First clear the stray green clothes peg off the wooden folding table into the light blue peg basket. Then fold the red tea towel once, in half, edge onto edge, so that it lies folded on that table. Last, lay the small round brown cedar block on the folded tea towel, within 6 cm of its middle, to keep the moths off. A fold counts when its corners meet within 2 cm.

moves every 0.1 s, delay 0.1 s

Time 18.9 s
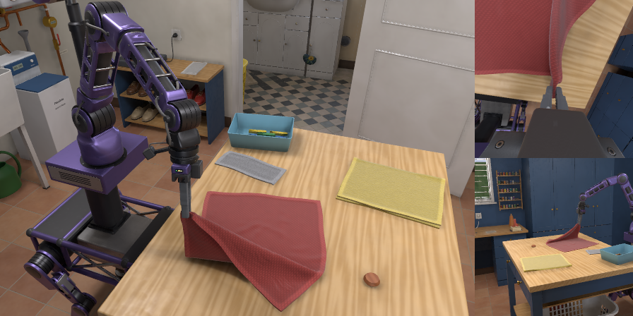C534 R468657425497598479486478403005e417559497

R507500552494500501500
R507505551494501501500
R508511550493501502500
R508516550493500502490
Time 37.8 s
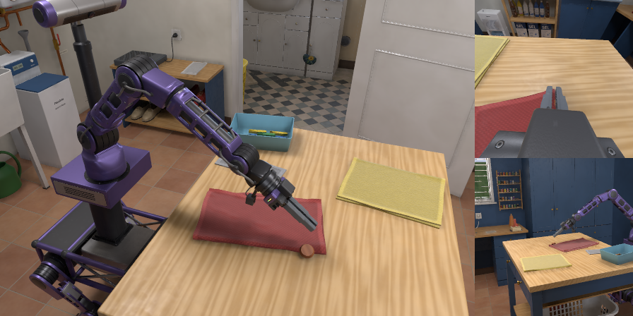C534 R549672425571560463454501411013e435591485

R496502496508516502505
R496502494508516503500
R497502495508516503505
R496502496508516503500
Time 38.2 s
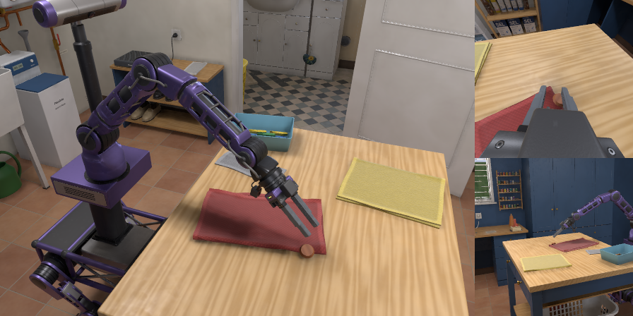C534 R547673423560567456435508424031e443593496

R495502496508516503504
R496503496507516503500
R496503496507516502505
R496503497508516502500
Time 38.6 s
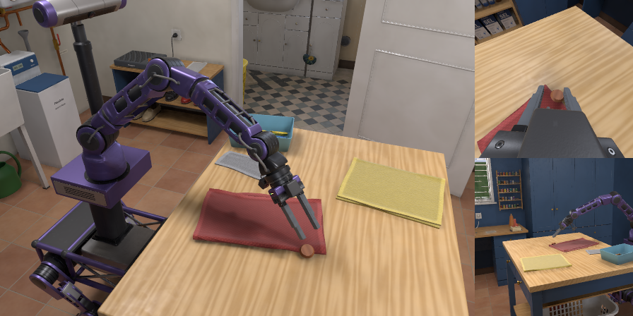C534 R546674422546575451419513443040e450598503

R495502496508516503505
R496502497508515503500
R496502497507515503504
R496502496507516503500
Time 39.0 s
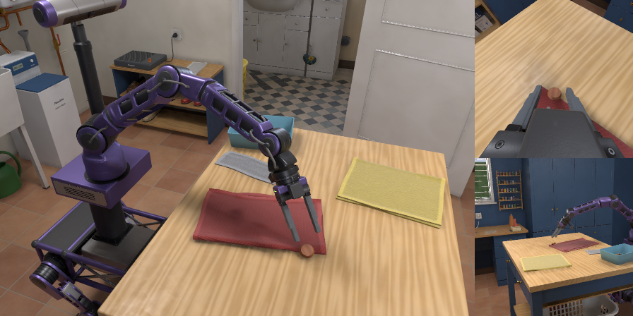C534 R544675420531582452407515465050e455604503

R496503497508516503505
R495502497508516503500
R495502497508515502503
R497502498507514502500
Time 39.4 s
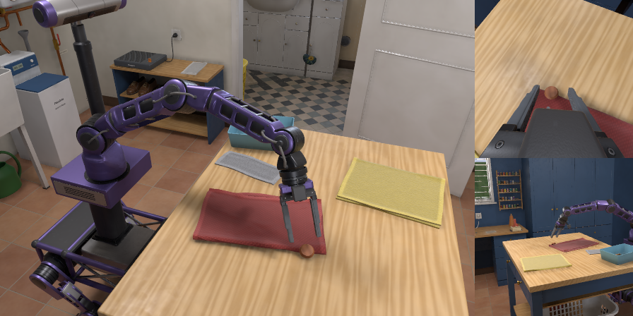C534 R542676419516588455401513490059e460614498

R497502498506513502500
R498502499504509502500
hold
R499500500501500500500
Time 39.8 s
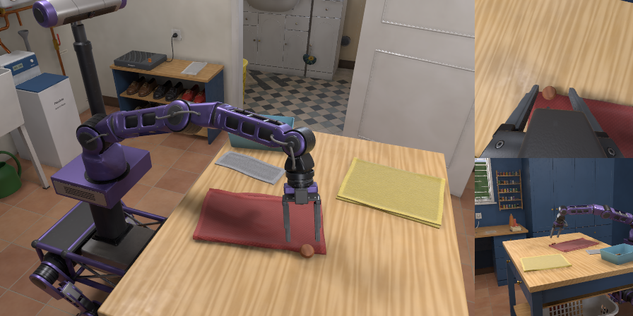C534 R541676418506592461401511509062e462625489

hold
hold
R505511500
R509522499500500500496
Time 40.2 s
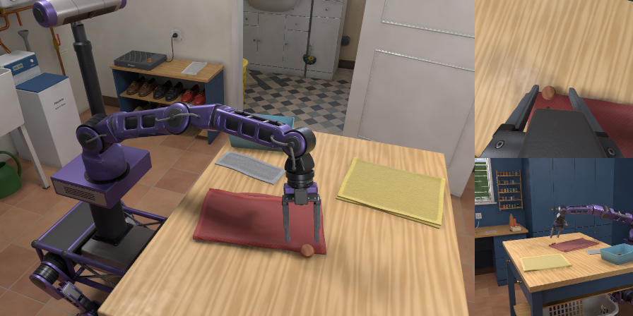C534 R540676418506592462401511510062e462625488

R509527499
R507524501500500500496
R505519504
R504514504
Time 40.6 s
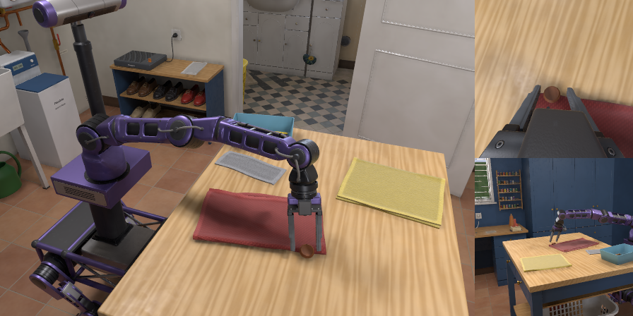C534 R544686418506592462401510510054e463635485

R502506503
hold
hold
R500500500500500500490
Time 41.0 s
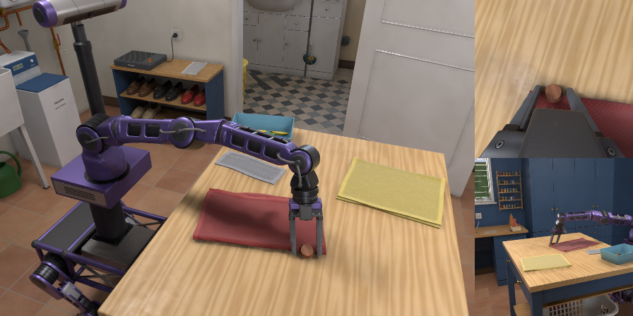C534 R545690419506592462401510510054e464636486

R500500500500500500490
R500500500500500500490
R500500500500500500490
R500500500500500500490
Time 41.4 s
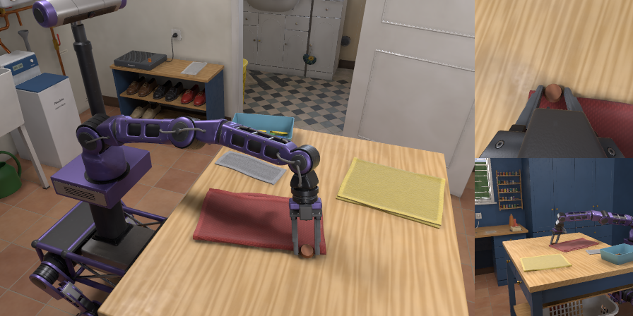C534 R545690419506592462401510510041e464636486

R500500500500500500490
R500500500500500500490
R500500500500500500490
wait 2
R498492500499500500507
R496484500
R494478502498500500500
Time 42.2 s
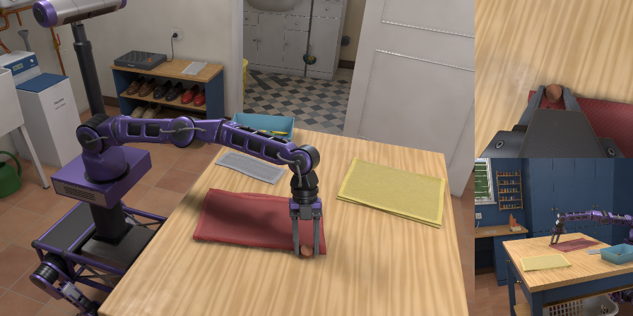C534 R544689419506592462401510510039e464634487

R492480504497500501500
R492480506496500501500
R492483505496500501500
R495489503
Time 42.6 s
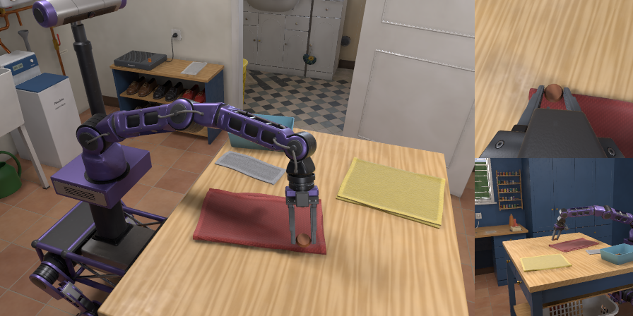C534 R541680421505591458401510509039e463623494

hold
hold
hold
R492500509496498501500
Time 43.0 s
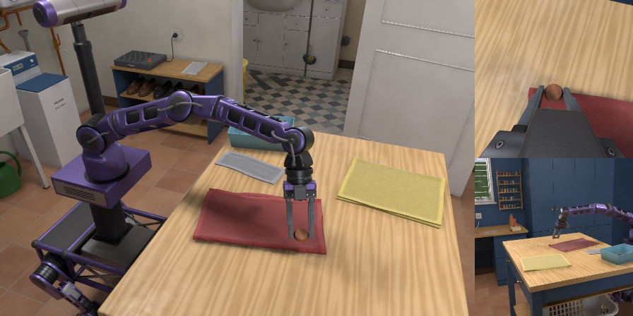C534 R540677421505590456401510509039e462620496

R483499519492496502500
R476496530490494502500
R471499532489492503500e482462561
R468498536488492503500e480469562
